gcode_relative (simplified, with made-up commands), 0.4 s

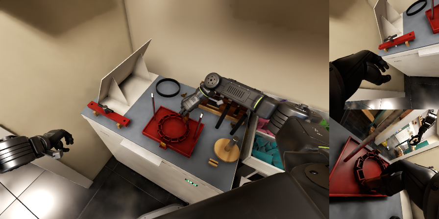R 514 -252 125, 22 9 -97, -29 96 2, 27, tips 13 19 105, 20 59 106, 5 59 106, -8 34 53, -18 32 49. L 452 260 193, 0 0 -100, -98 18 0, 14, tips 12 -26 104, 20 -53 105, 6 -53 106, -9 -33 56, -18 -33 50. Base. Head -17 52. Camera 126 -21 720, 58 -17 -79, -29 -96 0

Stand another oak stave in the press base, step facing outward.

T1 G91 G1 X-1.2 Y-0.2 Z19.0 A0.0 B0.1 C-0.5 S27.7
T1 M100 (ring) 0.0 -0.2 1.9
T2 G91 G1 X0.0 Y0.0 Z0.0 A0.0 B0.0 C0.0 S14.8
